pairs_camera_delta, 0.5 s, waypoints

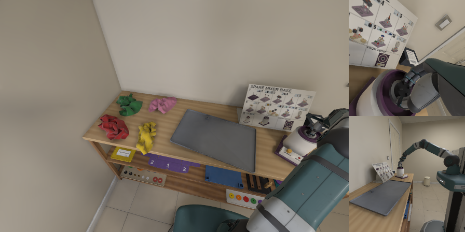R 777 92 759, 0 69 72, 80 -43 42, 28, tips 14 24 123, 24 68 125, 7 67 125. Base. Camera 780, 0 -70 -71

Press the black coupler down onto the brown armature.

position x=+2 y=+4 z=+5 rotation rx=-0.2 ry=-0.1 rz=-0.1 grip=+2 thumb thumb_x=+0 thumb_y=-2 thumb_z=+0 index index_x=+0 index_y=+2 index_z=+0 middle middle_x=+0 middle_y=+2 middle_z=+0 | base forward=+0 left=+0 turn_left=+0.0
